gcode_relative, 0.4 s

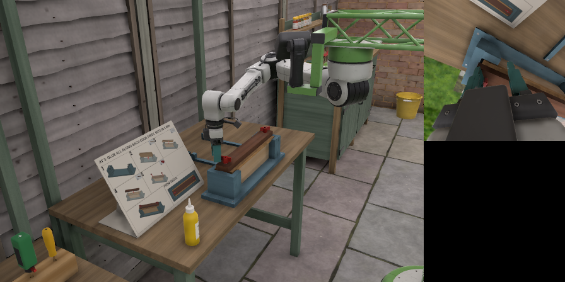R 762 168 161, -1 0 -100, 62 -78 -1, 50. Base. Camera 54 1305 800, 49 -77 -39, -85 -52 -4

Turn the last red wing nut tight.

G91 G1 X-15.3 Y-30.9 Z-0.1 A-0.2 B0.2 C13.1 S49.8
M100 (base) 0.2 0.3 0.0
